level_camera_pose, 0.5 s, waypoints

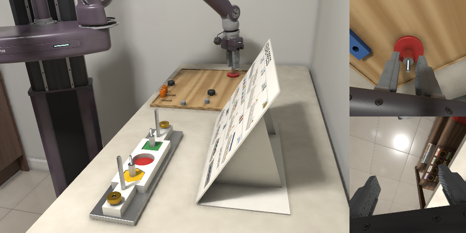R -490 154 746, 0 100 0, 98 0 22, 94. L 236 405 1373, 9 99 5, -50 0 87, 28. Base. Camera 465, -2 42 91, 100 6 0
R378538437500600500598500522094 L559601593509599505450500587028 B500500500

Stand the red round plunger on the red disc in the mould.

R378538436 L559607593509599506450500587028
